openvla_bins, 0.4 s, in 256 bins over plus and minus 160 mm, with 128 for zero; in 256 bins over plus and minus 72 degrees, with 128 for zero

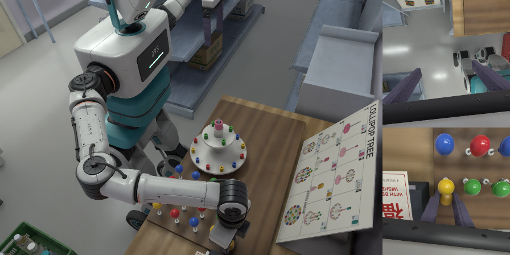R 104 325 768, 6 68 73, 55 -63 55, 31. L 94 -384 1128, 6 68 73, -40 69 -61, 128. Base. Camera 823, -6 -68 -73

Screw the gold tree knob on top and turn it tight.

131 81 92 127 118 116 43 128 128 128 128 128 128 255 128 128 128
